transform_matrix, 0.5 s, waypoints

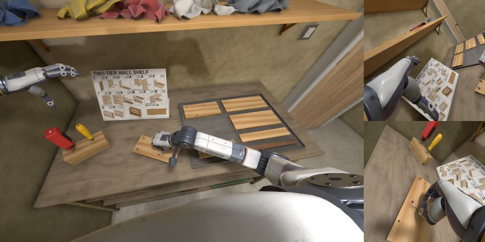R 439 18 50, 12 13 -98, 54 83 18, 0, tips 18 36 106, 19 55 107, 6 44 70, -10 42 62, -21 40 56. L 601 304 347, 25 -47 -84, -40 74 -54, 96, tips 15 31 112, 21 -124 112, 4 -124 113, -13 -125 109, -29 -121 88. Base. Head -14 52. Camera 123 -18 664, 60 -15 -79, -24 -97 0
right matrix: -0.835 0.536 0.123 0.439 0.549 0.826 0.130 0.018 -0.032 0.176 -0.984 0.050; gripper: 0.000; thumb: 0.018 0.036 0.106; index: 0.019 0.055 0.107; middle: 0.006 0.044 0.070; ring: -0.010 0.042 0.062; little: -0.021 0.040 0.056
left matrix: -0.882 -0.399 0.251 0.601 -0.471 0.744 -0.474 0.304 0.002 -0.536 -0.844 0.347; gripper: 0.096; thumb: 0.015 0.031 0.112; index: 0.021 -0.124 0.112; middle: 0.004 -0.124 0.113; ring: -0.013 -0.125 0.109; little: -0.029 -0.121 0.088
base: 0.000 0.000 0.000
head: -0.243 0.908

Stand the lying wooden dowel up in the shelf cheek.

right matrix: -0.845 0.520 -0.126 0.438 0.513 0.854 0.087 0.015 0.153 0.009 -0.988 0.029; gripper: 0.009; thumb: 0.017 0.030 0.106; index: 0.017 0.064 0.107; middle: 0.006 0.044 0.074; ring: -0.010 0.040 0.066; little: -0.021 0.039 0.059
left matrix: -0.882 -0.399 0.251 0.601 -0.471 0.744 -0.474 0.304 0.003 -0.536 -0.844 0.347; middle: 0.004 -0.125 0.113
head: -0.241 0.908
